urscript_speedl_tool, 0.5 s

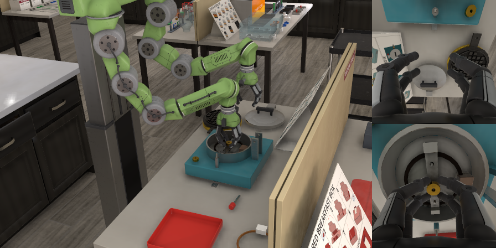R 115 980 1620, 0 100 0, 88 0 -48, 11, tips 18 -14 146, 18 14 147, -18 14 147, -18 -15 147. L 217 891 1827, 0 100 0, -90 0 44, 58, tips 18 37 147, 18 -36 146, -18 -36 146, -18 37 147. Base. Camera 1092, -3 48 88, 100 7 0

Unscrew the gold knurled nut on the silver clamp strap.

speedl(in_tool([0.001, -0.001, -0.001, 0.00, 0.00, 0.02]), a=5) # right
rq_move(251) # right
set_thumb([0.000, 0.008, 0.000]) # right
set_index([0.000, -0.011, 0.000]) # right
set_middle([0.000, -0.012, 0.000]) # right
set_ring([0.000, 0.011, -0.001]) # right
speedl(in_tool([0.000, 0.000, 0.000, 0.00, 0.00, 0.00]), a=5) # left
rq_move(138) # left
set_thumb([0.000, 0.000, 0.000]) # left
set_index([0.000, 0.000, 0.000]) # left
set_middle([0.000, 0.000, 0.000]) # left
set_ring([0.000, 0.000, 0.000]) # left
set_base([0.000, 0.000, 0.000])
